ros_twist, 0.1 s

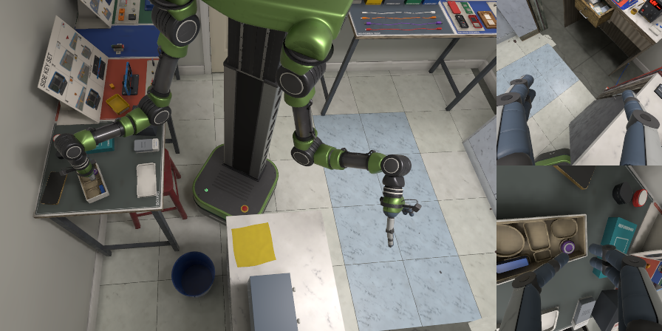R 513 -451 76, -26 -40 -88, -49 -73 48, 30, tips 0 -24 146, 12 22 147, -12 23 147. L 252 739 247, 20 61 -77, 97 -23 7, 126, tips 0 75 145, 12 -74 147, -12 -74 147. Base. Camera 818 345 1332, -44 -15 -89, -44 90 6

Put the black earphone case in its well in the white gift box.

right_twist: {linear: {x: 0.000, y: -0.027, z: 0.039}, angular: {x: 0.20, y: -0.72, z: 0.52}}
right_gripper: {position: 0.046}
right_thumb: {thumb_x: 0.000, thumb_y: -0.090, thumb_z: 0.000}
right_index: {index_x: 0.000, index_y: 0.090, index_z: 0.000}
right_middle: {middle_x: 0.000, middle_y: 0.080, middle_z: 0.000}
left_twist: {linear: {x: 0.003, y: 0.000, z: 0.000}, angular: {x: 0.00, y: 0.00, z: 0.00}}
left_gripper: {position: 0.126}
left_thumb: {thumb_x: 0.000, thumb_y: 0.000, thumb_z: 0.000}
left_index: {index_x: 0.000, index_y: 0.000, index_z: 0.000}
left_middle: {middle_x: 0.000, middle_y: 0.000, middle_z: 0.000}
cmd_vel: {linear: {x: 0.000, y: 0.000}, angular: {z: 0.00}}
